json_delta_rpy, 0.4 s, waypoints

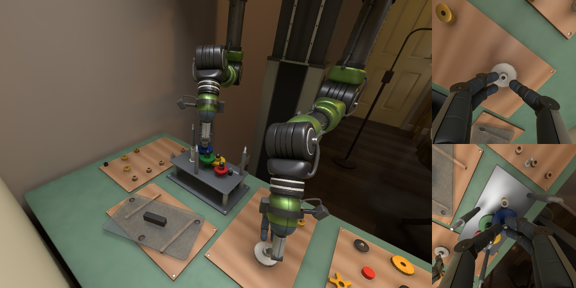R 447 -57 142, 0 -4 -100, -79 -62 3, 4, tips 0 -11 145, 12 10 146, -12 10 146. L 563 232 48, -1 0 -100, 87 49 -1, 17, tips 0 18 145, 12 -17 147, -12 -17 146. Base. Camera 853 271 459, -69 -49 -53, -61 79 6

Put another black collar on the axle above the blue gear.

{"right": {"position": {"x": 0.1, "y": 0.1, "z": 0.1}, "grip": 0.05, "thumb": {"thumb_x": 0.0, "thumb_y": -2.2, "thumb_z": 0.0}, "index": {"index_x": 0.0, "index_y": 2.2, "index_z": 0.1}, "middle": {"middle_x": 0.0, "middle_y": 1.8, "middle_z": 0.2}}, "left": {"thumb": {"thumb_x": 0.0, "thumb_y": -0.7, "thumb_z": 0.0}, "index": {"index_x": 0.0, "index_y": 0.1, "index_z": 0.0}, "middle": {"middle_x": 0.0, "middle_y": -0.1, "middle_z": 0.0}}}
